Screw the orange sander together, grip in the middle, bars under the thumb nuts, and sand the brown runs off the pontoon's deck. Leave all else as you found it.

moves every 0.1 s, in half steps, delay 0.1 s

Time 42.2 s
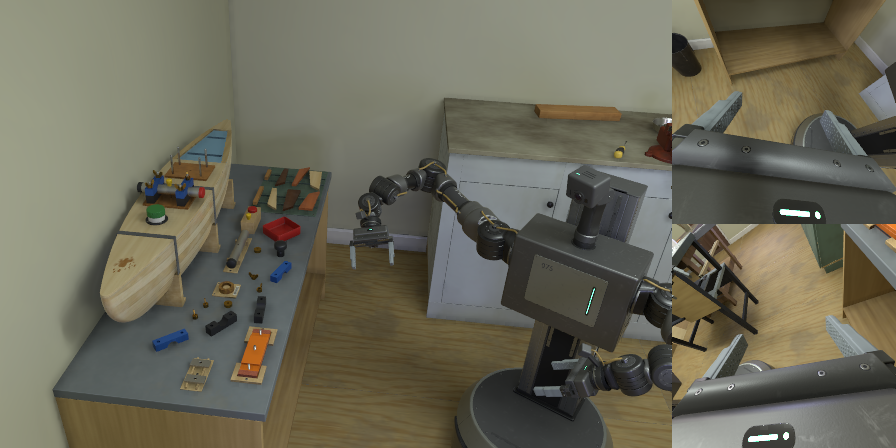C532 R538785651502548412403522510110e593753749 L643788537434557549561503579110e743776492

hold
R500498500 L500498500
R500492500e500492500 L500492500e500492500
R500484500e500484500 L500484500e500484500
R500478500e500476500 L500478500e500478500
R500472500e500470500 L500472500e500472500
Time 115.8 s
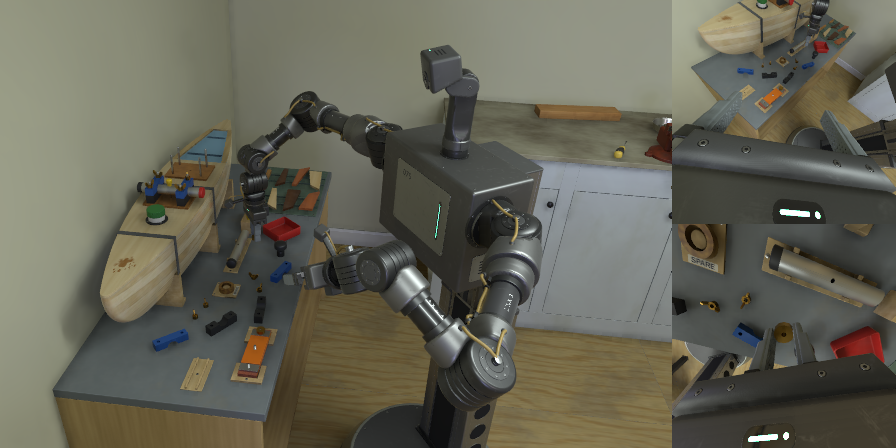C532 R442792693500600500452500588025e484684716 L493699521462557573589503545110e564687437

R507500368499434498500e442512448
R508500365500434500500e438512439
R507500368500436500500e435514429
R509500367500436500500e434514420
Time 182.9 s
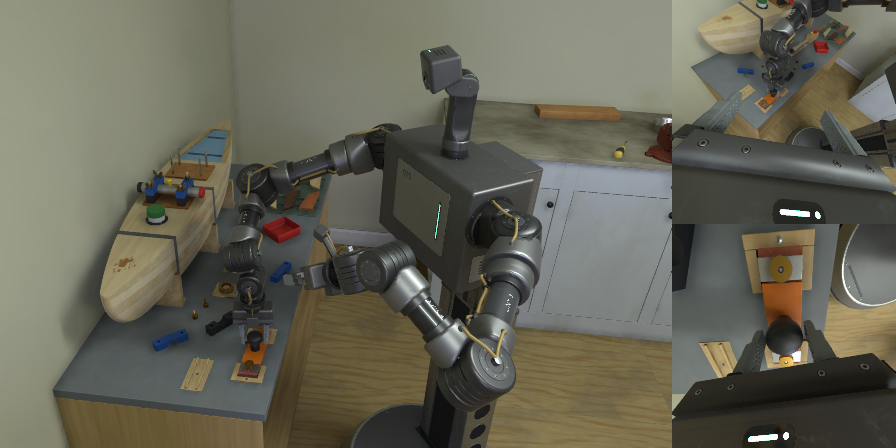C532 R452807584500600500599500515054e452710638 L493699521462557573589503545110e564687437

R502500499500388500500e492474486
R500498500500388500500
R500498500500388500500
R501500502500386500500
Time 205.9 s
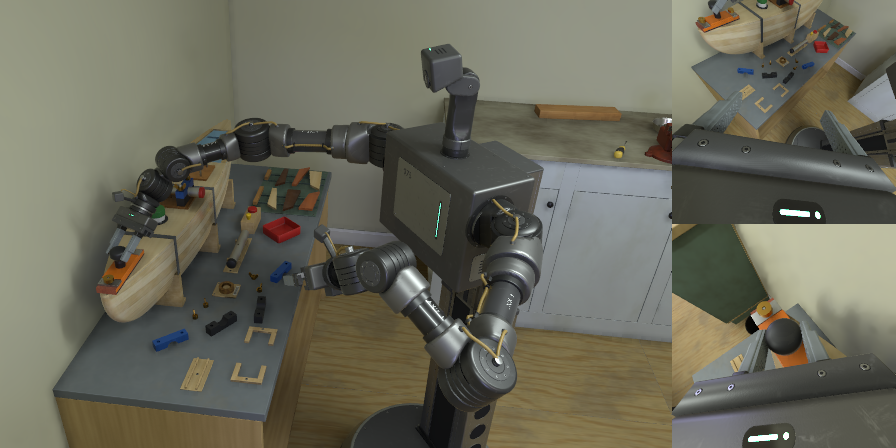C532 R362742591461567436415500552044e448683658 L493699521462557573589503545110e564687437

R508506588
R507506584
R504506559
R501506514
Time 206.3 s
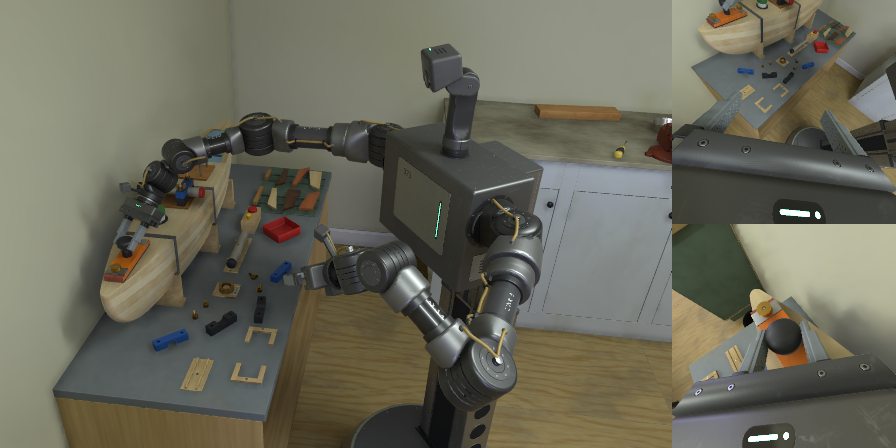C532 R363742606461566436415500552044e450682668 L494699521462557573589503545110e564687437

R494506475
R489506434
R487506415
R490506418
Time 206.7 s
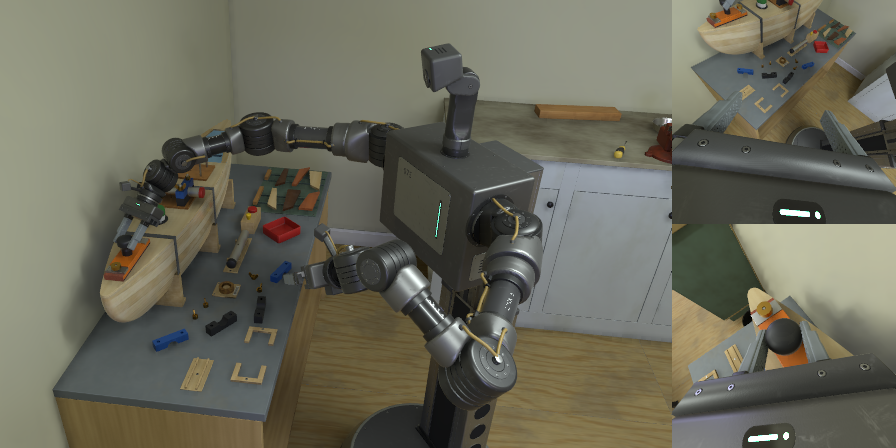C532 R362742604461567436415500552044e449683665 L494699521462557573589503545110e564687437

R492506442
R498506487
R503506528
R508506568
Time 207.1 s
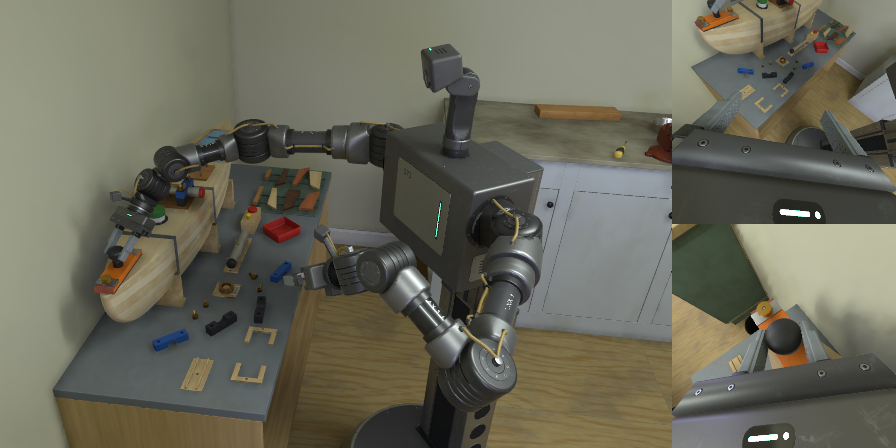C532 R360742592461567436415500552044e447683656 L494699521462557573589503545110e564687437

R511506589
R510506585
R507506557
R502506513
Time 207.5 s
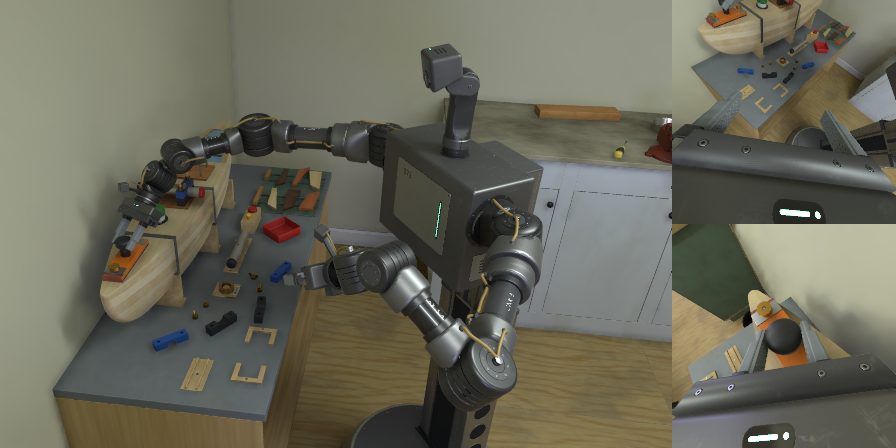C532 R362742606461566436415500552044e450683667 L494699521462557573589503545110e564687437

R497506472
R491506434
R492506414
R492506419
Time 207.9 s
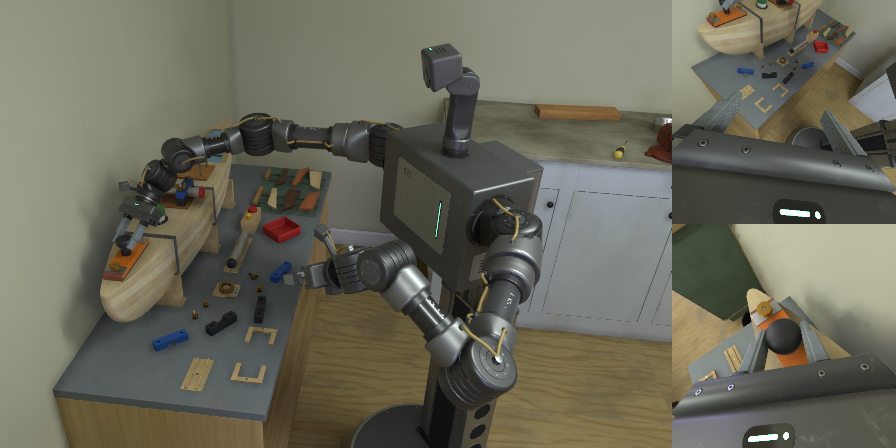C532 R361742603461567436415500552044e449683664 L494699521462557573589503545110e564687437

R495506442
R499506486
R504506529
R508506568
